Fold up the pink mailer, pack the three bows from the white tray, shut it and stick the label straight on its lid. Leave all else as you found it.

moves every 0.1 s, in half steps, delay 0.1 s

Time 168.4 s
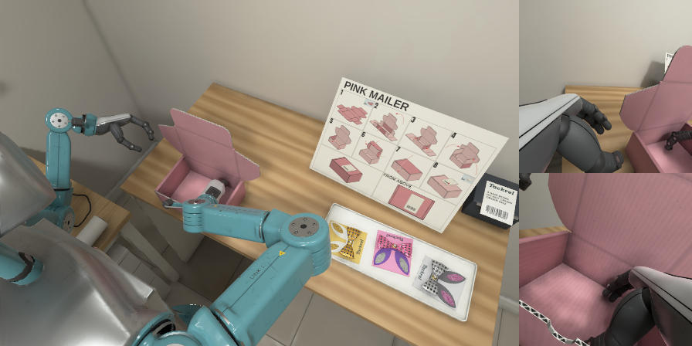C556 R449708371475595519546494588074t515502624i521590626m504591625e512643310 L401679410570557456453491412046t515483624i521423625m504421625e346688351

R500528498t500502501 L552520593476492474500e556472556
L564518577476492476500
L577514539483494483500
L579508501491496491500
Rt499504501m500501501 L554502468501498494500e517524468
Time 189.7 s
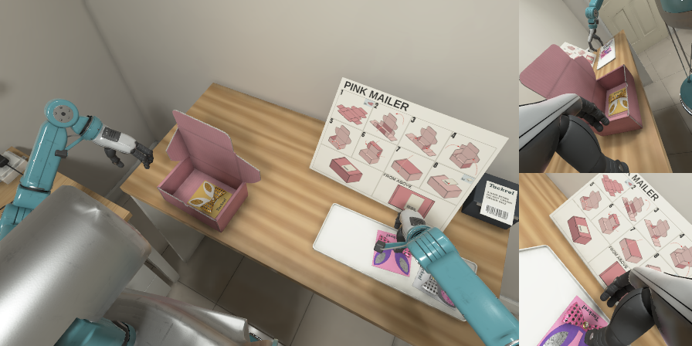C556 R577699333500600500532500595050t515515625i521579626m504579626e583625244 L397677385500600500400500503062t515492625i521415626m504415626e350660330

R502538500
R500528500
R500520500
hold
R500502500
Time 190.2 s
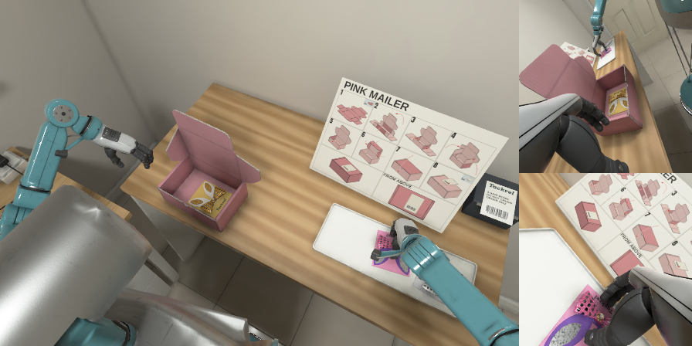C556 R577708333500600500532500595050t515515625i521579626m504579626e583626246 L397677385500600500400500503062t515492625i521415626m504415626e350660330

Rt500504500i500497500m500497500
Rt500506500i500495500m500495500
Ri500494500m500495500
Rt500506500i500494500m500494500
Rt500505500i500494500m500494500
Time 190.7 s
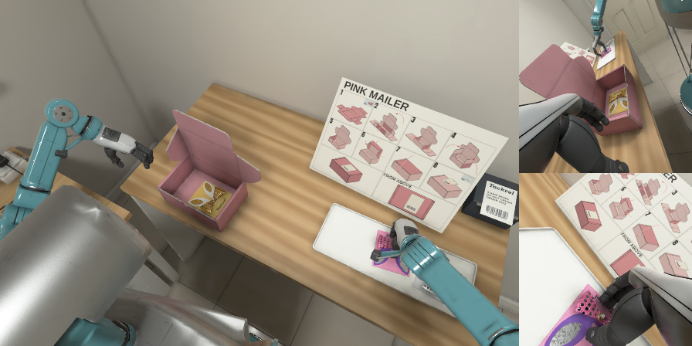C556 R577708333500600500532500595041t515519625i521574626m504575626e583626246 L397677385500600500400500503062t515492625i521415626m504415626e350660330

Rt500506500i500494500m500494500
Rt500506500i500493500m500494500
Rt500502499i500497499m500499499
Rt501507498i500495498m500498498
Rt501513497i500493498m500497498
Rt501516497i500491498m500496499
hold
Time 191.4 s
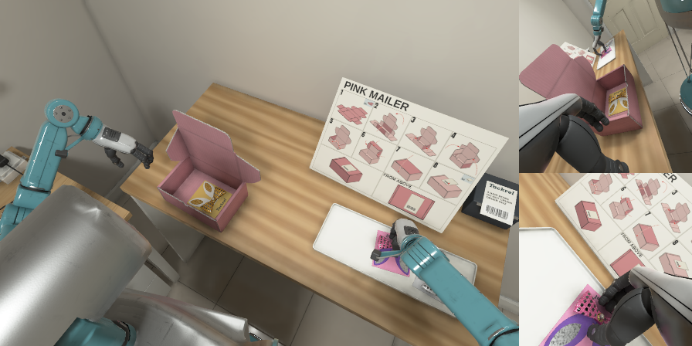C556 R577708333500600500532500595032t515523624i521569625m504570625e583626247 L397677385500600500400500503062t515492625i521415626m504415626e350660330

Rt501514497m501495499
hold
Ri499491498
R500496500
R500472500
R498446502
R486438502500494500500
R467448505500486500500
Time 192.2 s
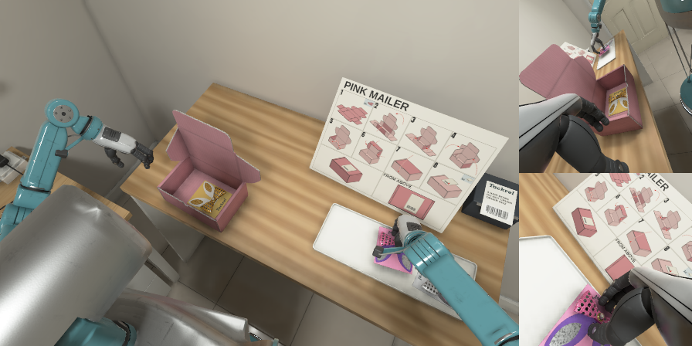C556 R577700333500600500531500595031t515523624i521569625m505569625e583625244 L397677385500600500400500503062t515492625i521415626m504415626e350660330

R442462509500476500500
R423474512500468500500
R413480512498462500500
R409484512498462500500
R407484511500462502500e502486537
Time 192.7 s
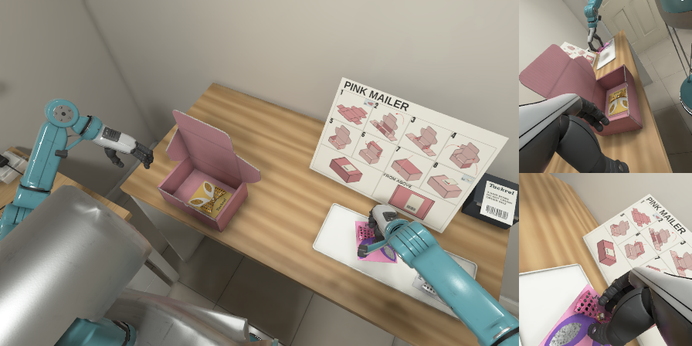C556 R559692336501600500505500600031t515523624i521569625m505569625e583624245 L397677385500600500400500503062t515492625i521415626m504415626e350660330

R407484511500462502500
R407482513500460500500
R407484513500460500500
R407484513500462502500
R407482511500462502500
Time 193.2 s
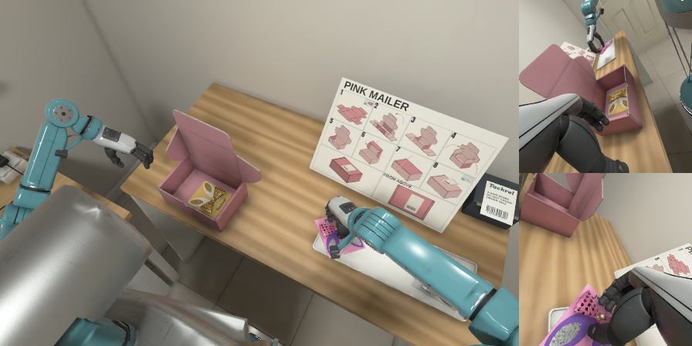C556 R534688339501600500470500595031t515523624i521569625m505569625e583621258 L397677385500600500400500503062t515492625i521415626m504415626e350660330

R409484512500462500500e483480568
R409484514500462500500e478476573
R407482513500462502500e471476576
R407482513500460502500e470480572
R407482513502460502500e464480571
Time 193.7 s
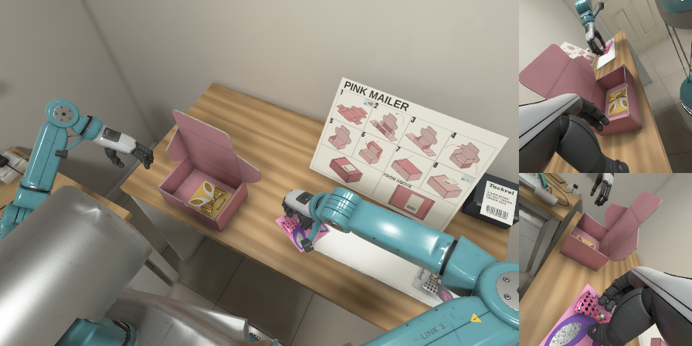C556 R507683343500600500435501576031t515523624i521569625m505569625e576615280 L397677385500600500400500503062t515492625i521415626m504415626e350660330

R409484514500462500500
R408486516500466500500
R409488524500470502500
R409494536500478502500
R409498546500488500500e429500574
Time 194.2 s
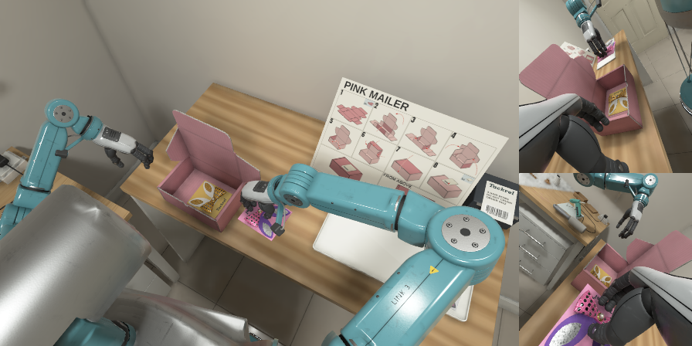C556 R482679349500600499416501554031t515523624i521569625m505569625e562612301 L397677385500600500400500503062t515492625i521415626m504415626e351660330

R412504553e422496568
R418504558502498500500
R422506554
R427506551
R431506550
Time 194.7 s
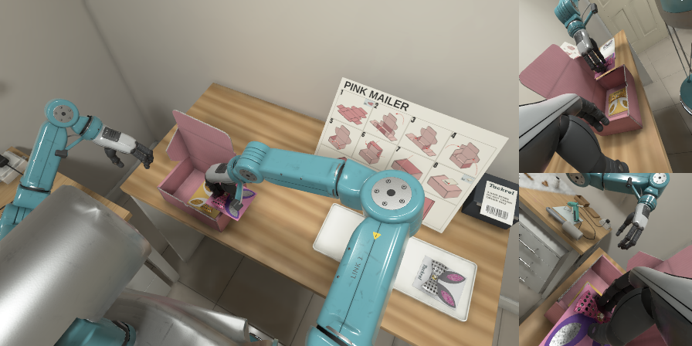C556 R460681363501600499414501552031t515523624i521569625m505569625e541614316 L397677385500600500400500503062t515492625i521415626m504415626e350660330

R431506550e428514531
R433506548e424514528
R438506545e427518523
R461504528
R486500510
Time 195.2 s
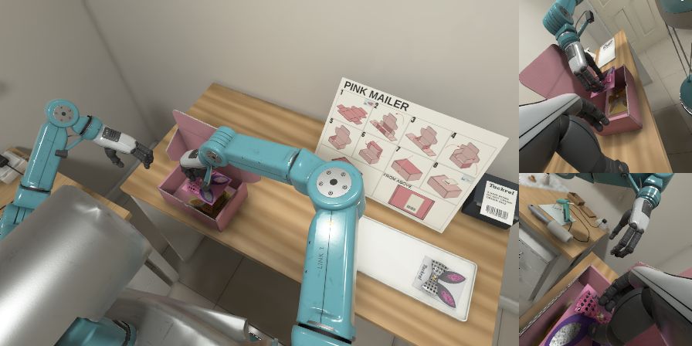C556 R444682374501600499414501552031t515523624i521569625m505569625e525618323 L397677385500600500400500503062t515492625i521415626m504415626e350660330

hold
R502500500
R500508502
R497544504
R497582506
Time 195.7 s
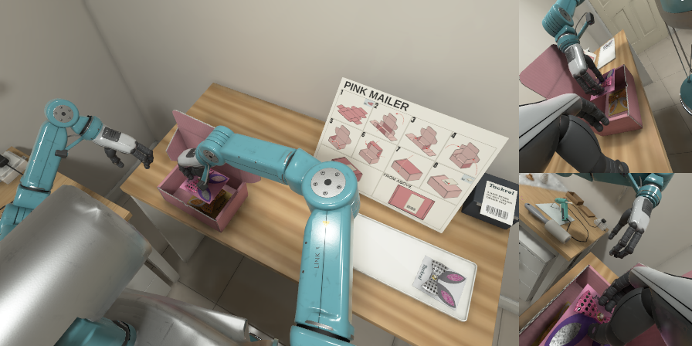C556 R444686375500600500415500552031t515523624i521569625m505569625e522621323 L397677385500600500400500503062t515492625i521415626m504415626e350660330

R497588508
R497570506e484540501
R498552502e488526500
R500538500t501510498i500493499m500497499e492520499
R500520500t500503500i500498500m500499500
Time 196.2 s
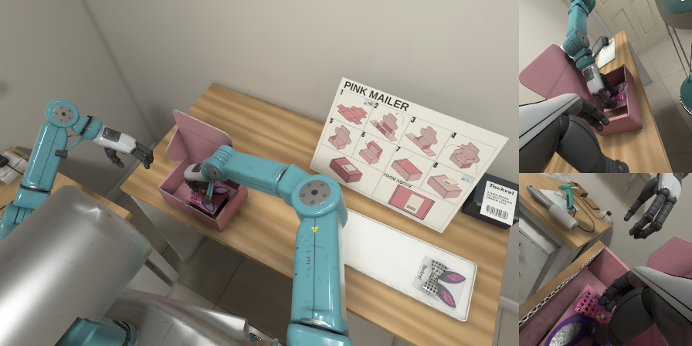C556 R443703376500600500415501552031t515523624i521569626m504569625e519632324 L397677385500600500400500503062t515492625i521415626m504415626e350660330

Rt500499500i500501500m500501500
R500500500t500499500i500501500m500501500
Rt500498500i500502500m500502500
Rt500498500i500502500m500503500
Rt500495500i500506500m500506500
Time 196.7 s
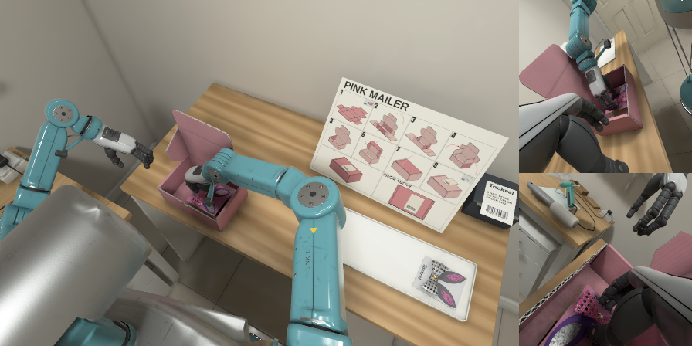C556 R443704376500600500415500552036t515521625i521572626m504572626e518632324 L397677385500600500400500503062t515492625i521415626m504415626e350660330

Rt500493500i500507500m500507500
Rt500495500
hold
hold
hold
hold
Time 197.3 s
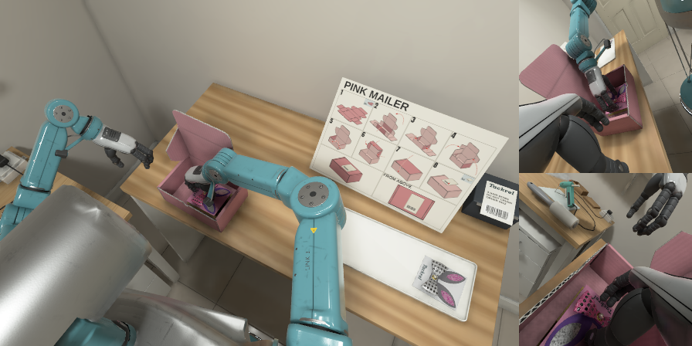C556 R443704376500600500415500552049t515515625i521578626m504579626e518632323 L397677385500600500400500503062t515492625i521415626m504415626e350660330

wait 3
R503468494
R508434487
R520414477
R534414467e553430488
R547422459
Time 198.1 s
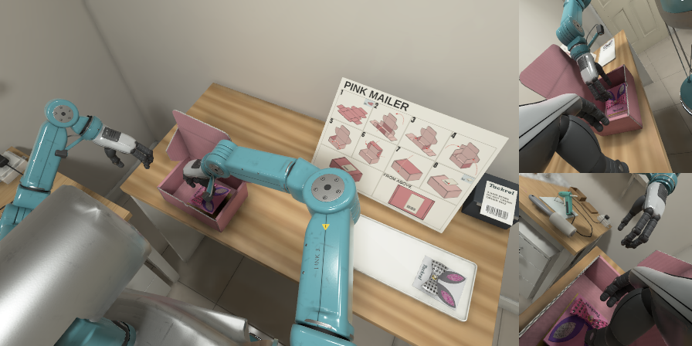C556 R447688371500600501415500552049t515515625i521578626m504579626e527620322 L397677385500600500400500503062t515492625i521415626m504415626e350660330

R558438453
R573464447
R586484445
R592496446e590488448
R593502448e587494441
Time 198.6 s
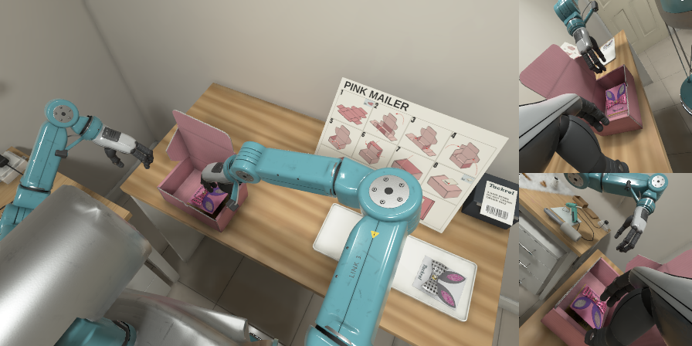C556 R464679359500600501415500552049t515515625i521578626m504579626e544612315 L397677385500600500400500503062t515492625i521415626m504415626e350660330

R597508453498502500500e581500436
R598508459e576506431
R597510463e570512428
R597512467e562516427
R596512469e557516424
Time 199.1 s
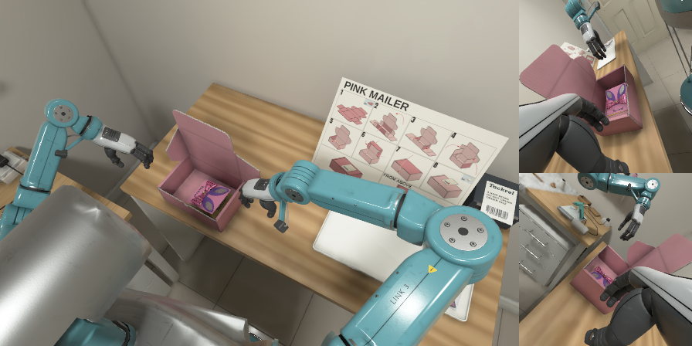C556 R490680348500600501415500553049t515515625i521578626m504579626e565612297 L397677385500600500400500503062t515492625i521415626m504415626e350660330

R596510469498502500500e552516419
R596510469e546518416
R596510469e538518417
R596510469
R596510469
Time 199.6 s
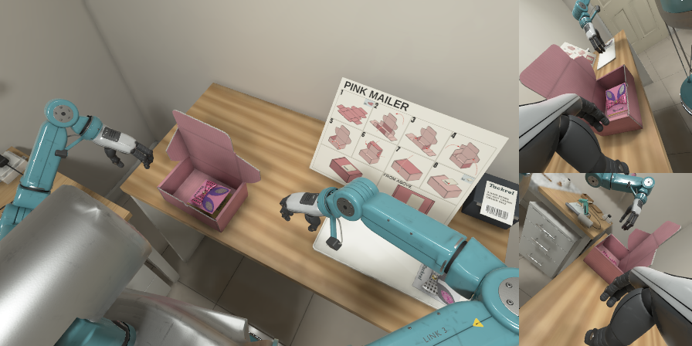C556 R518683338500600500416499554049t515515625i521578626m504579626e580618271 L397677385500600500400500503062t515492625i521415626m504415626e350659330

R596512469
R598510469500502498500
R596508469
R596510469498502500500
R596510471
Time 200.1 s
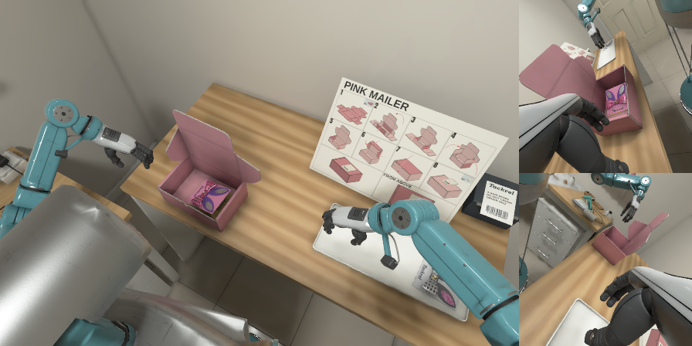C556 R544686330500600500416500555049t515515625i521578626m504579626e583623252 L397677385500600500400500503062t515492625i521415626m504415626e351659330

R596510469
R596510469500502498500
R596510469
R596510469
R596510469
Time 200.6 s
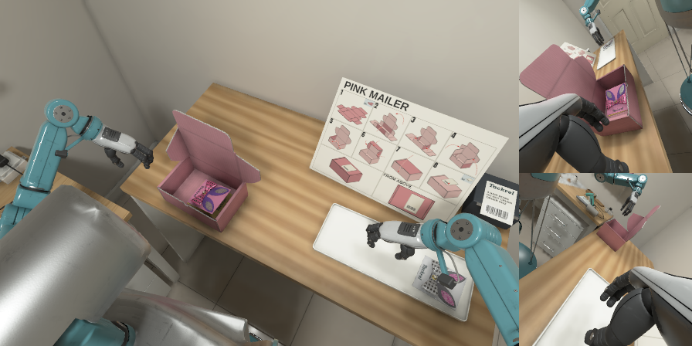C556 R567688322500600500417500556049t515515625i521578626m504579626e583624243 L397677385500600500400500503062t515492625i521415626m504415626e351659330

R596510469500502500500
R596510469
R596508471
R590508472
R555506483
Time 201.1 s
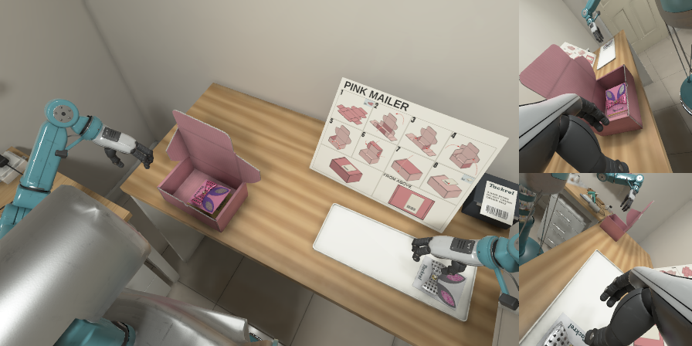C556 R593690314499600501417499556049t515515625i521578626m504579626e583625242 L397677385500600500400500503062t515492625i521415626m504415626e351659330

hold
R502500500
hold
R500506500
R503540496
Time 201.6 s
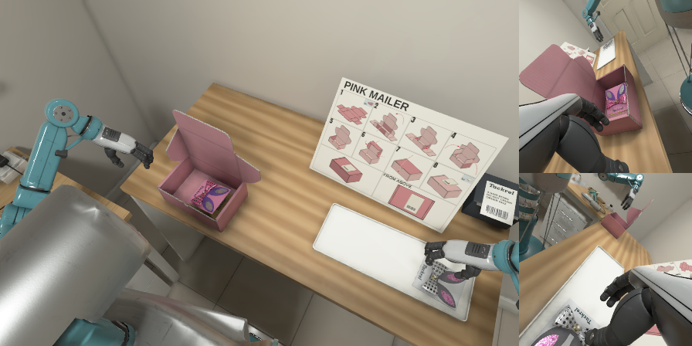C556 R597691312500600500417500556049t515515625i521578626m504579626e583625245 L397677385500600500400500503062t515492625i521415626m504415626e351659330

R505574495
R505570495
R503548496
R500532498
R500524500
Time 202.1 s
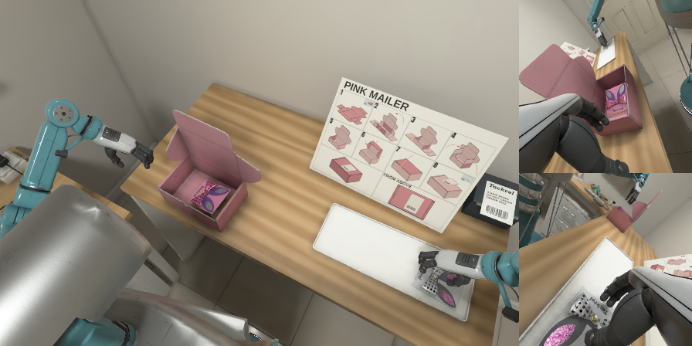C556 R598706311500600500417500556049t515515625i521578626m504579626e583629249 L397677385500600500400500503062t515492625i521415626m504415626e351659330

R500514502
R500506500
hold
Rt500505500i500496500m500497500
Rt500507500i500494500m500495500
Rt500507500m500495500
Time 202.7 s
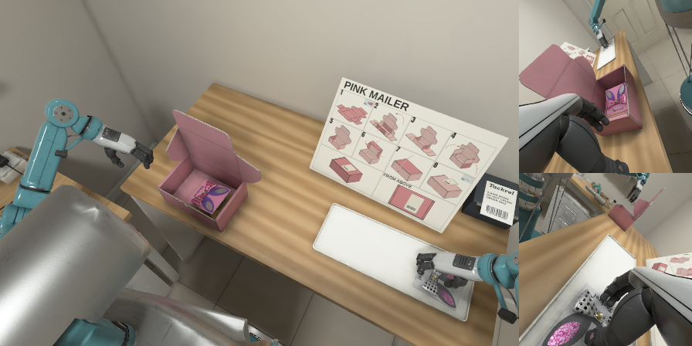C556 R598708311500600500417500556046t515516625i521577626m504578626e583629250 L397677385500600500400500503062t515492625i521415626m504415626e351659330

Rt500506500i500493500m500495500
Rt500505500i500493500m500494500
Rt500505500i500493500
Rt500500499i500498499m500494499
Rt501505499i500495499m500499500
